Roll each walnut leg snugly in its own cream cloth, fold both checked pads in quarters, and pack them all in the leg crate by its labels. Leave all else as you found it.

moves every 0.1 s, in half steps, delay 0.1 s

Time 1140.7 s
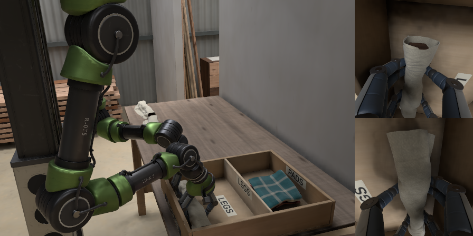C521 R508665463487599508404489473042t500469645i512528647m488528647e433605397 L501664490492599488596511526024t500524644i512483647m488482647e414609536

Rt500511498i500491498m500492498
R498504499
Rt500504500i500496500m500496500
Rt500501501i500498501m500499501
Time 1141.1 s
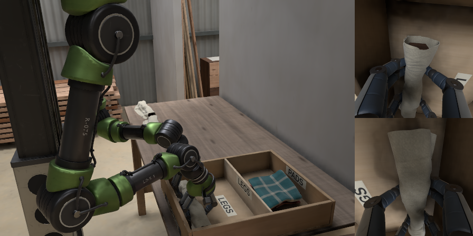C521 R508665463487599508404489473027t500477644i512521645m488521645e434605397 L501664490492599488596511526024t500524644i512483647m488482647e414609536

R498502499t500500501i500499501
hold
hold
hold
R500500500500500500500t500499501
hold
hold
hold
R500500500
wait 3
Rt500500501
R498502499t500498500i500501500m500501500 Lt500493498i500506497m500506497
Rt500494500i500506500m500506500 Lt500501500i500496499m500496499
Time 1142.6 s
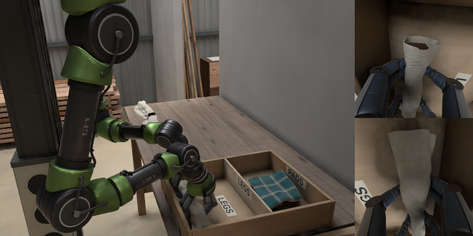C521 R508665463487599508404489473027t500477645i512521647m488522646e434605397 L501663490492599488596511526024t500524644i512483647m488482647e414609536

R496504499t500490500i500510500m500510500 Lt500509501i500486500m500487500
Rt500489501i500510500m500510500 Lt500511501i500484500m500485500
Rt500489501 Lt500510501m500488500
Rt500489501 Lt500504500i500494500m500494500
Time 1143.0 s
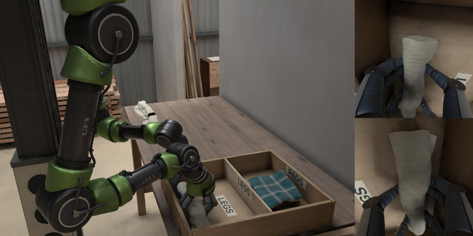C521 R508665463487599508404490473040t500473644i512530647m488530646e433604397 L501663490492599488596511526041t500530645i512473647m488472647e414609536

Rt500490501i500502500 Li500496500
Rt500490501m500502500 Li500497500
Rt500491502 Li500497500m500498500
R500502500m500502501
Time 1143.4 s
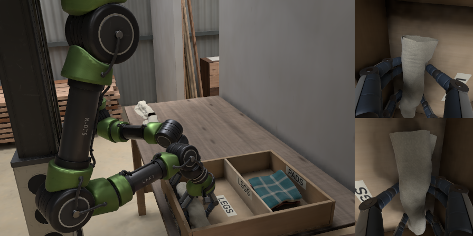C521 R508665463487599508404490473048t500467644i512533647m488532646e433604397 L501664490492599488596511526049t500534645i512468647m488468647e415609536

R500500500t500492502 Li500497500
R500500500m500502500 L498500499m500498500
R499498502 L500500500i500496500
R499498502m500499500
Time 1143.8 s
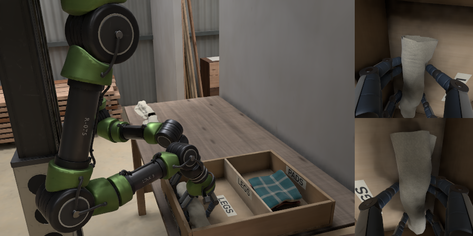C521 R508664463487599508404490473053t500463646i512533647m488534647e433604397 L501664490492599488596511526050t500534645i512468647m488467647e415609536

R499498502t500500499i500499500m500498500 L500498500
R500496500t500508498i500496499m500495499 L500496500m500501500
R500494500t500513498i500492499m500493499 L500494500m500501500
R500494500t500502500i500501500m500501500 Li500499500
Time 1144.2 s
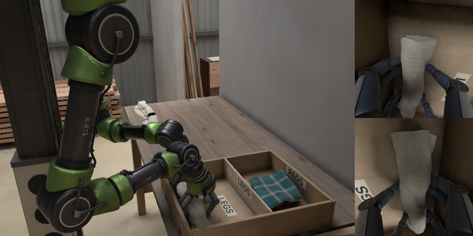C521 R508664463487599508404489473048t500466645i512531646m488531646e434605397 L501663490492599488596511526051t500534645i512465647m488466647e415609536

R500492500 L500492500
R500488500t500496501 L500488500i500501500
R500482500 L500482500
R500476500 L499478502
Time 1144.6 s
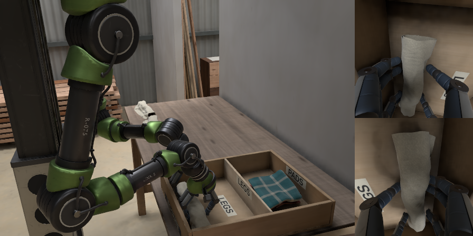C521 R509662463487599508404489473049t500466645i512532646m488532647e434605398 L501662490492599488596511526051t500534645i512465647m488467647e415609536

R500470500 L499472502i500501500
R500466500 L500466500i500501500
R500466500 L500466500
R500468500 L500468500i500501500
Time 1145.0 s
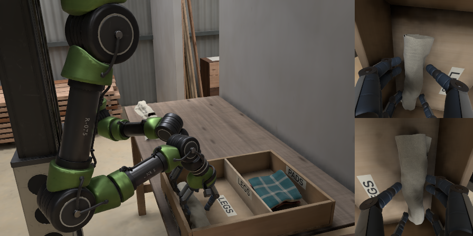C521 R509657463487599508404489473050t500466646i512533646m488532647e434605398 L502657490492599488596511526051t500534645i512466647m488467647e415609536

R500472500 L500472500
R500480500 L500478500
R499486502 L500486500
hold
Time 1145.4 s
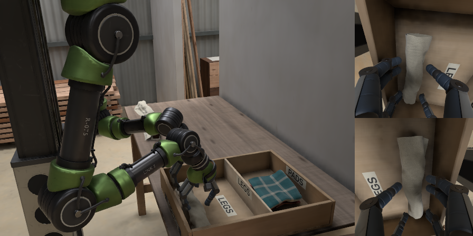C521 R509653463487599508404489473050t500466646i512533646m488532647e434605398 L502653490492599488596511526050t500534645i512467647m488467647e416609535

hold
hold
R500494500498502499500t500499500i500502500m500502500 L499492502501500498500t500502500i500498500m500498500
R500488500t500494500i500506500m500507500 L501482503t500506500i500494500m500494500
R499478502499502497500i500506500m500506500 L502470505501502496500
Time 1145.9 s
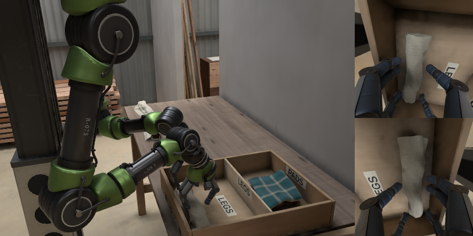C521 R509653463487599508404489474050t500466646i512533646m488533647e434605398 L502652490492599488596511526051t500534645i512467647m488466647e416609535

R501472503501502496500 L505460509500502496500m500496500
R501466503501502496500 L506458513500504496500
R504466501501504496500 L506458517500504496500
R506464500 L509462521500504496500
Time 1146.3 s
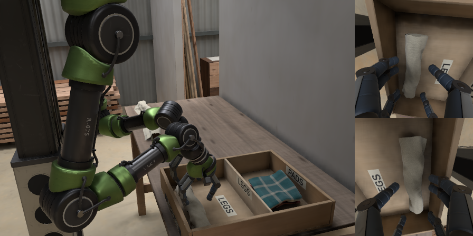C521 R509648463488599508404491475061t500460646i512538646m488538647e435605398 L503646491494599488597508525061t500540645i512461647m488461647e416610535

R506464500500504496500 L510466523501506496500
R509466499500506496500 L512470529501506496500
R509466499500510494500 L513472533501506496500
R512468498502514494500 L514476540501506496500
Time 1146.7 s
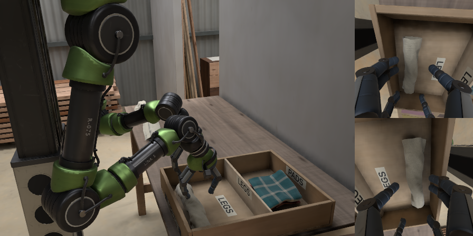C521 R511643464491599508403493477061t500460646i512538646m488538647e436606399 L505641495496599488597506522062t500540645i512461647m488461647e416610534

R513468499502516494500 L513480542501506496500
R513476499501512496500 L513486538501506496500
R512482498499510497500 L510490530
R507488499
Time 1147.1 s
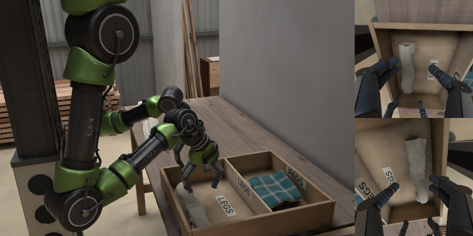C521 R513638463495599510401496485061t500460646i512538646m488538647e437606400 L507637502498599489598504518062t500540645i512461647m488461647e415609533

L501498509
hold
hold
hold
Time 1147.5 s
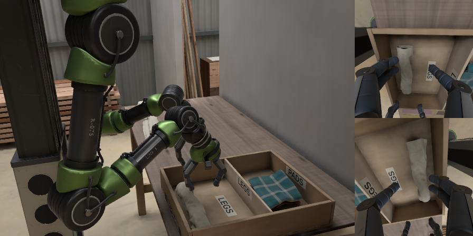C521 R514636463495599510401497487061t500460646i512538646m488538647e438607401 L508637504498599489598504517062t500540645i512461647m488461647e414609532

B500501500
B500506500
R497500501 B500512500
L499498504 B500518500
B500524500
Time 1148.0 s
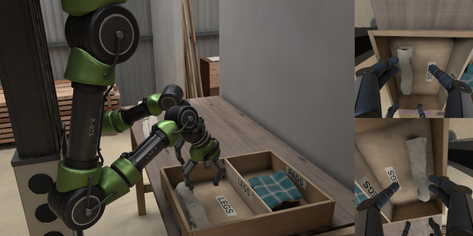C521 R514636465495599510401497487061t500460646i512538646m488538647e438607403 L507637506498599490598504518062t500540645i512461647m488461647e414609534

B499530500
B499536500
B500541500
B500545500
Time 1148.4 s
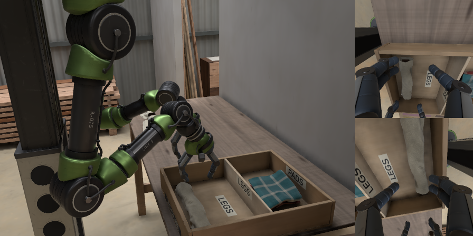C521 R510636478495599510401497487061t500460646i512538646m488538647e434607415 L504636518498599490598504518062t500540645i512461647m488461647e410609547

B499549500
B499554500
B499558499
B499561499
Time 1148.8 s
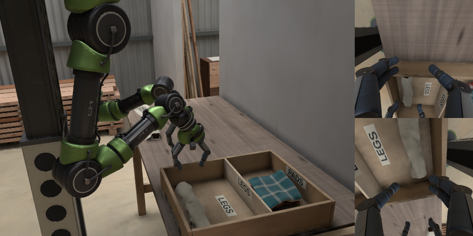C521 R504636498495599510401497487061t500460646i512538646m488538647e428607436 L498636539498599490598504518062t500540645i512461647m488461647e404609567

B499564500
B500567500
B500569500
B499569500
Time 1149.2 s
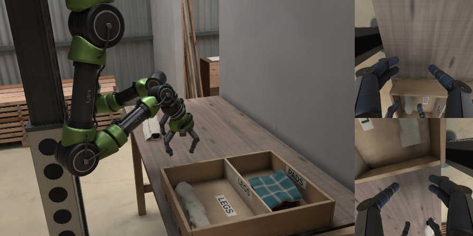C521 R496636526495599510401497488061t500460646i512538646m488538647e420607463 L490636566498599490598503517062t500540645i512461647m488461647e397609595

B499570500
B499570500
B499570500
B499569500
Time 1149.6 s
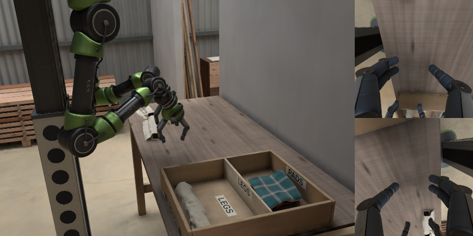C521 R488636556495599510401497488061t500460646i512538646m488538647e412607493 L482636596498599489598504517062t500540645i512461647m488461647e388609625

B499568500
B499566500
B500564499
B500560499
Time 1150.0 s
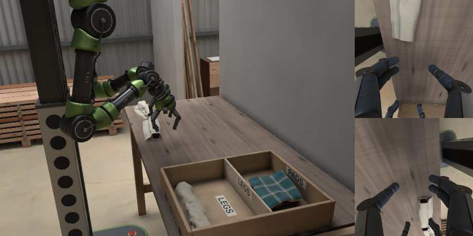C521 R480636585495599509401497488061t500460646i512538646m488538647e404607522 L474636626498599489598504517062t500540645i512461647m488461647e380609654

B499557500
B499553500
B499549500
B500544500
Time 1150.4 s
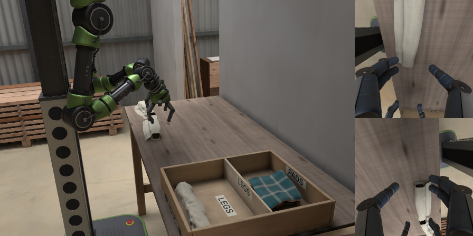C521 R473636610495599509401497488061t500460646i512538646m488538647e397607547 L467636650498599489598504517062t500540645i512461647m488461647e373609678

B500539500
B500534500
B499528500
B499522500
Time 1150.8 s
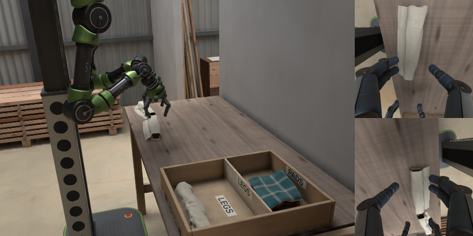C521 R468636627495599509401497488061t500460646i512538646m488538647e392607564 L462636668498599489598503517062t500540645i512461647m488461647e369609695

B500516500
B500511500
hold
hold
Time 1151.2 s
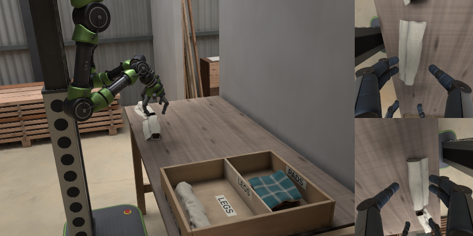C521 R466636634496599509401497488061t500460646i512538646m488538647e390607571 L460636675498599489598503517062t500540645i512461647m488461647e367609703

hold
hold
hold
hold
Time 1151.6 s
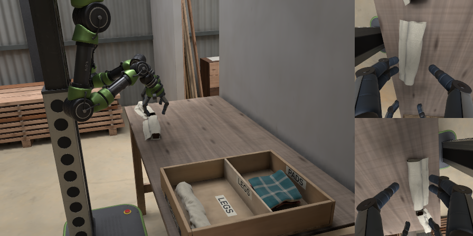C521 R466636634495599510401497488061t500460646i512538646m488538647e390607571 L460636674498599489598504517062t500540645i512461647m488461647e367609703

R497502507t500497500i500503500m500504500 L497504503t500503500i500497500m500497500
R497506514 L496510505
R495514524i500503500m500503500 L495518507500502500500
R491520533 L496526509
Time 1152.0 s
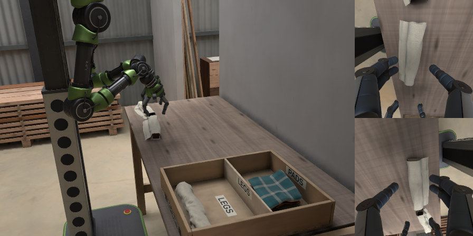C521 R466637635495599509401497488065t500458646i512540646m488541647e390607571 L460637675498599489598504517065t500542645i512459647m488459647e366609703

R491526539500498500500t500499500 L496532511500504500500
R490530541 L496536511500504500500
R491532539 L494540510500504500500
R491534538 L496540509498504499500
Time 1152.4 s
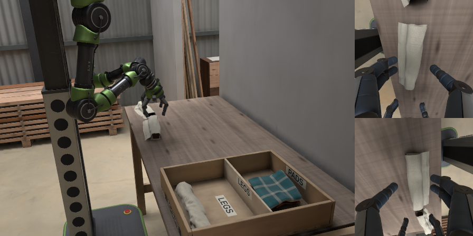C521 R465641641495599509401497487067t500457646i512542646m488542647e394607571 L459642676498599489599504515067t500543645i512458647m488459647e363609703

R491538533 L497540507
R493540529 L496540505
R495542524503498499500 L497540503500502500500
R494544521 L497540503
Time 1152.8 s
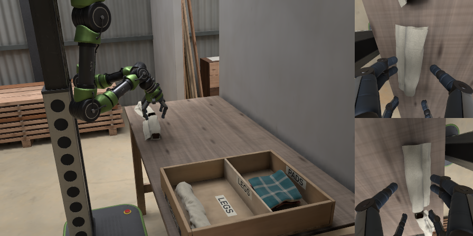C521 R463647646495599509401496487068t500457646i512542646m488542647e397608572 L459649678498599489599504514067t500543645i512458647m488459647e361608703

R495544517 L499538502
R494542515500500500500 L497536501
R496536511 L497528501
R497528507 L498520499
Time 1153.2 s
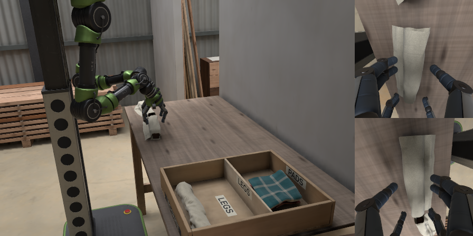C521 R463654650495599510401497486068t500457646i512542646m488542647e398608572 L459656678497599489599504513067t500543645i512458647m488459647e360608703

R499516504 L500512500
hold
R498502499
hold
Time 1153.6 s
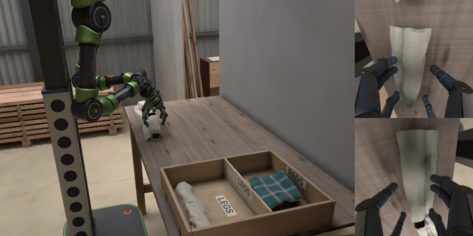C521 R463658651495599510401497486068t500457646i512542646m488542647e399608572 L459658678497599489599504513067t500543645i512458647m488459647e359608703

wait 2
L498500499
R498502499 L498502499
R498504499 L498506499
R499508497 L498508499
R501512498 L498512499
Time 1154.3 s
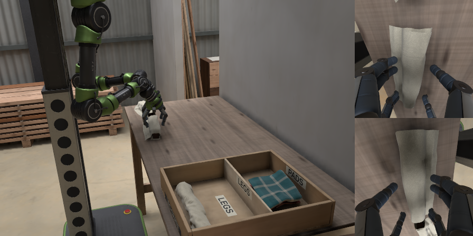C521 R462659651495599510401497486068t500457646i512542646m488542647e399608572 L459659678498599489599504513067t500543645i512458647m488459647e359608703

R501514498 L499514497
R500514500 L499514497
R498514499 L499514497
R499514497 L499514497
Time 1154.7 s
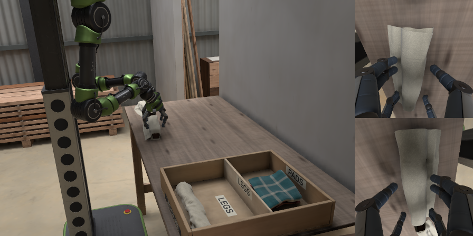C521 R463661651495599510401497486068t500457646i512542646m488542647e398608572 L459661678497599489599504513067t500543645i512458647m488459647e359608704

R499514497 L499514497
R499514497 L499514497
R498514499 L499514497
R498514499 L501512498
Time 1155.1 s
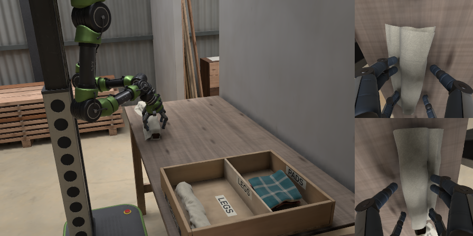C521 R463664650495599510401497486068t500457646i512542646m488542647e398608572 L459664678497599489599504513067t500543645i512458647m488459647e359608704

R498512499 L500512500
L498508499
R500504500 L498504499
hold
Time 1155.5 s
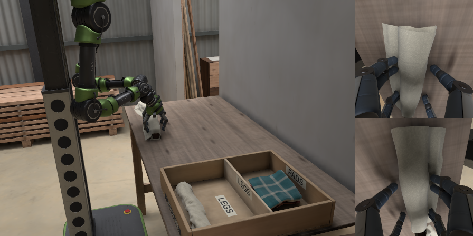C521 R463665650495599510401497486068t500457646i512542646m488542647e398608572 L459666678498599489599504513067t500543645i512458647m488459647e359608704

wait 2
Rt500503500i500497500m500497500 Lt500496500i500503500m500503500
Rt500505500i500495500m500495500 Lt500495500i500505500m500505500
Rt500505500i500495500m500495500 Lt500495500i500505500m500505500
Rt500505500i500495500m500495500 Lt500495500i500505500m500505500
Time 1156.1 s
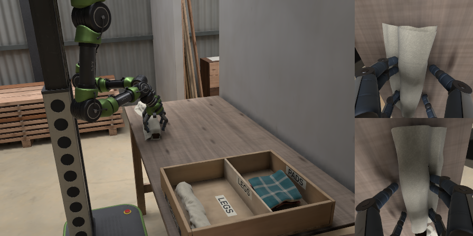C521 R463666650495599510401497486063t500459646i512540646m488540647e398608572 L459666678498599489599504513062t500540645i512461647m488461647e359608704

Rt500505500i500495500m500495500 Lt500495500i500505500m500505500
Rt500505500i500495500m500495500 Lt500495500i500505500m500505500
Rt500505500i500495500m500495500 Lt500495500i500505500m500505500
Rt500505500i500495500m500495500 Lt500495500i500505500m500505500
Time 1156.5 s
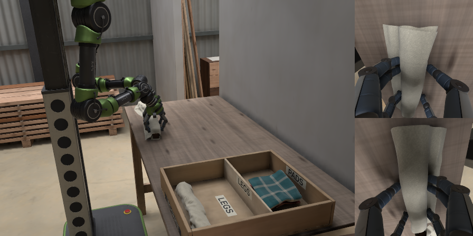C521 R463666650495599510401497486052t500465646i512534646m488534647e398608572 L459666678498599489599504513051t500534645i512466647m488466647e359608704

Rt500505500i500495500m500495500 Lt500495500i500505500m500505500
Rt500505500i500495500m500495500 Lt500495500i500505500m500505500
Rt500505500i500495500m500495500 Lt500495500i500505500m500505500
Rt500506500i500495500m500495500 Lt500495500i500505500m500505500
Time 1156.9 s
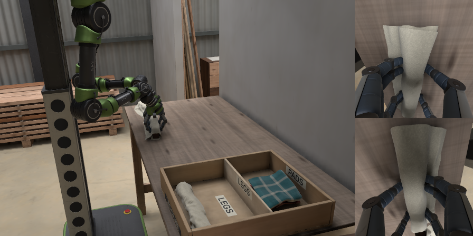C521 R463666650495599510401497486040t500471646i512528646m488528647e398608572 L459666678498599489599504513039t500528645i512472647m488472647e359608704

Rt500505500i500495500m500495500 Lt500495500i500505500m500505500
Rt500505500i500495500m500495500 Lt500495500i500505500m500505500
Rt500506500i500495500m500495500 Lt500495500i500505500m500505500
Ri500494500m500494500 Lt500499500i500506500m500506500
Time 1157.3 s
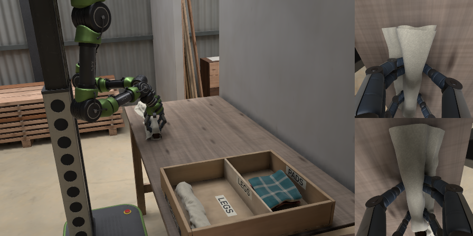C521 R463665650495599510401497486031t500476647i512525647m488524647e398608572 L459666678498599489599504513030t500524646i512477647m488477647e359608704

Rt500502499m500493499 Li500507499m500507499
Ri500498499m500492499 Li500507499m500507499
Rt500509497i500494498m500494498 Li500508499m500508499
Rt500514496i500491497m500491497
Rt500519494i500488496m500488496 Lt500497499i500508499m500503499
Rt500518494 Lt500492498i500506498m500506498
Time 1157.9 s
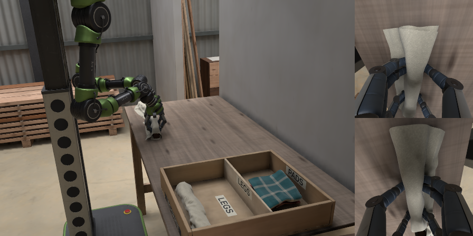C521 R463665650496599510401497486030t500476646i512524647m488523647e398608572 L459666678497599489599504513030t500527646i512481648m488480648e359608704

Lt500487496i500509496m500510496
Rm500487496 Lt500497499i500504498m500503499
Lt500493498i500508498m500507498
Ri500487496 Lt500488496i500512496m500511496
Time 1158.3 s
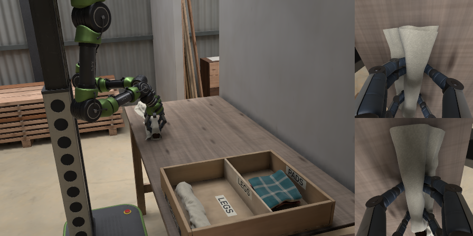C521 R463666650495599510401497486030t500476646i512524647m488523647e398608572 L459666678498599489599504513030t500527646i512480648m488480647e359608704

Lt500484495i500515495m500513495
Lm500513496
hold
hold
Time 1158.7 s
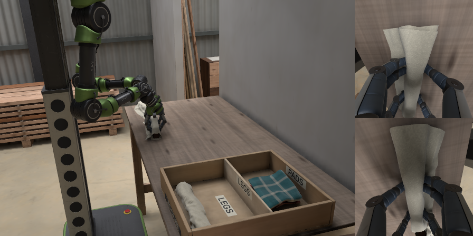C521 R463665650496599510401497486030t500476646i512524647m488523647e398608572 L459666678498599489599504513029t500526645i512481648m488480647e359608704

R498500499
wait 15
R498494499 L500496500
R499488497500498500500 L500490500501498498500
R501480498 L500480500
R503472497500496500500 L499470497500496500500
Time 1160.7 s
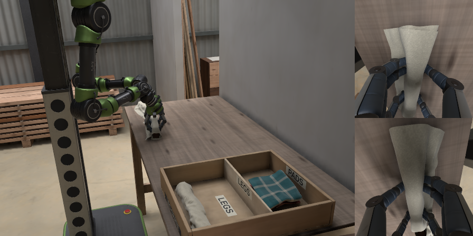C521 R463665650495599510401497486030t500477646i512524647m488523647e398608572 L459665678498599489599504513029t500526645i512481648m488480647e359608704

R503466497500494500500 L499466497500494500500
R505462498500494500500 L499464497500494500500
R508462497501494498500 L501464496501494498500
R508464497 L503464497
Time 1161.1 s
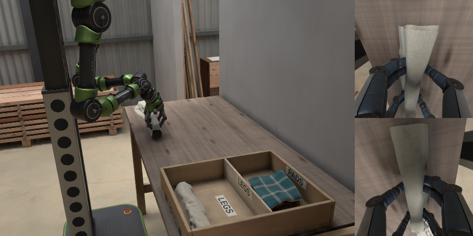C521 R464660650495599510401497484030t500477646i512524647m488523647e398608572 L459660677498599489599503516029t500526645i512481647m488480647e359608704

R510464496501496498500 L506464496501496496500
R511464494499496497500 L507464494501496496500
R513466494500496496500 L509466493501494496500
R513466494500496496500 L511466494
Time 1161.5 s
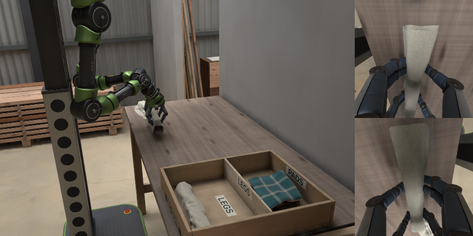C521 R465654649496599510402498481030t500477646i512524647m488523647e398608573 L460654676500599489598502518029t500526645i512481647m488480647e360608704

R513472494501496496500 L510472496501496498500
R510478496 L508480497
L505488498
hold
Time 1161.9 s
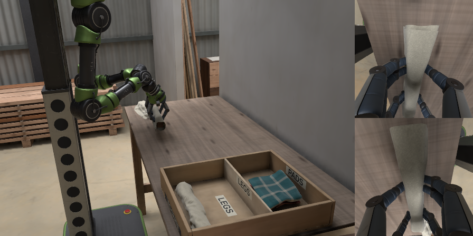C521 R468649649498599511402500479030t500477646i512524647m488523647e397608574 L462650676502599490598500520029t500526645i512481648m488480647e363609704

hold
hold
hold
hold
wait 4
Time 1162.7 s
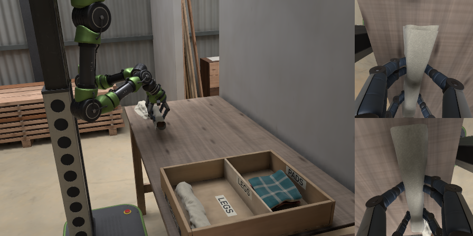C521 R468649648498599511402500479030t500477646i512524647m488523647e397609574 L462649675502599490598500520029t500526645i512481648m488480647e363609704

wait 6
R501492496500498500500 L501492498
R507484494 L504484495501498498500
R514470491501496498500 L513472490
R522462487499496497500 L520462488501496498500
R529458486499496497500 L526458484501496498500
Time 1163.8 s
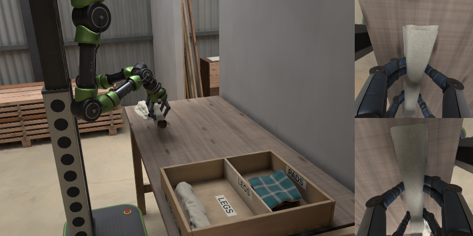C521 R470646648498599511402501478030t500477646i512524647m488523647e397609575 L464646674503599490598500521029t500526645i512481648m488480647e365609704

R535458484499496497500 L530458484501494498500
R536460484501496498500 L533462483
R539464483501494496500 L535464484500496496500
R541466484 L537466483500496496500
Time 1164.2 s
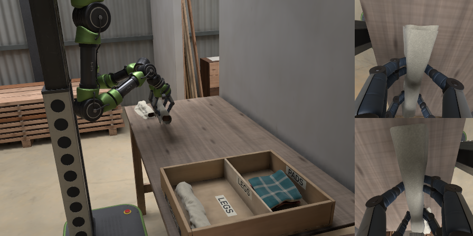C521 R476639645499599511403502476030t500477646i512524647m488523647e398609578 L469640672504599490597499524029t500526645i512481647m488480647e371610702

R542470482500496496500 L539470483501496496500
R545472484500496496500 L543472483501496496500
R547476484500496496500 L543476485501496496500
R539482488501496496500 L538482487501496496500
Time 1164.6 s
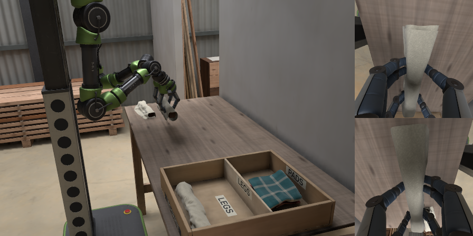C521 R483634642501599511404504474030t500477646i512524647m488523647e401610583 L476635669506599491597497526029t500526645i512481648m488480647e379611699

R530486490 L528486490
R516492493 L515492495
hold
hold
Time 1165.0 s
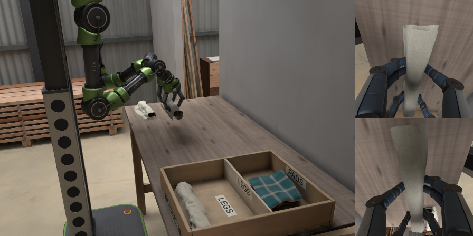C521 R489633641502599512404505472030t500477646i512524647m488523647e403611586 L481633667507599491596495527029t500526645i512481648m488480647e385611697

hold
hold
L500498500 B500497500
B500491500
